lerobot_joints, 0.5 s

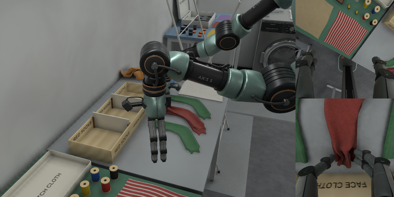R joints 28 28 29 28 -63 -90, 466 -530 32, 0 0 -100, 47 88 0, 44, tips 0 -31 146, 12 29 147, -12 29 147. L joints 44 -17 64 -13 -109 98, 613 96 312, 0 0 -100, 0 -100 0, 126, tips 0 75 145, 12 -74 147, -12 -74 147. Torso joints 940. Base. Camera 708 719 800, -11 -86 -50, -99 13 -1
{"right_j1.pos": 28.3, "right_j2.pos": 28.2, "right_j3.pos": 28.8, "right_j4.pos": 27.6, "right_j5.pos": -62.8, "right_j6.pos": -89.8, "right_grip.pos": 35, "right_thumb_x.pos": 0.0, "right_thumb_y.pos": -31.4, "right_thumb_z.pos": 145.9, "right_index_x.pos": 11.5, "right_index_y.pos": 29.5, "right_index_z.pos": 146.9, "right_middle_x.pos": -11.5, "right_middle_y.pos": 29.4, "right_middle_z.pos": 147.0, "left_j1.pos": 44.4, "left_j2.pos": -16.8, "left_j3.pos": 64.3, "left_j4.pos": -12.7, "left_j5.pos": -109.4, "left_j6.pos": 97.7, "left_grip.pos": 100, "left_thumb_x.pos": 0.0, "left_thumb_y.pos": 75.1, "left_thumb_z.pos": 145.4, "left_index_x.pos": 11.5, "left_index_y.pos": -74.1, "left_index_z.pos": 146.5, "left_middle_x.pos": -11.5, "left_middle_y.pos": -74.1, "left_middle_z.pos": 146.5, "t1.pos": 940.1, "forward.pos": 0.0, "left.pos": 0.0, "turn_left.pos": 0.0}

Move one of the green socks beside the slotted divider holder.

{"right_j1.pos": 23.8, "right_j2.pos": 29.5, "right_j3.pos": 38.6, "right_j4.pos": 28.8, "right_j5.pos": -67.9, "right_j6.pos": -86.6, "right_grip.pos": 41, "right_thumb_x.pos": 0.0, "right_thumb_y.pos": -35.5, "right_thumb_z.pos": 145.9, "right_index_x.pos": 11.5, "right_index_y.pos": 34.8, "right_index_z.pos": 146.9, "right_middle_x.pos": -11.5, "right_middle_y.pos": 34.7, "right_middle_z.pos": 147.0, "left_j1.pos": 44.3, "left_j2.pos": -16.8, "left_j3.pos": 64.4, "left_j4.pos": -12.7, "left_j5.pos": -109.4, "left_j6.pos": 97.6, "left_grip.pos": 100, "left_thumb_x.pos": 0.0, "left_thumb_y.pos": 75.2, "left_thumb_z.pos": 145.4, "left_index_x.pos": 11.5, "left_index_y.pos": -74.1, "left_index_z.pos": 146.5, "left_middle_x.pos": -11.5, "left_middle_y.pos": -74.1, "left_middle_z.pos": 146.5, "t1.pos": 940.1, "forward.pos": -0.1, "left.pos": 0.0, "turn_left.pos": 0.0}
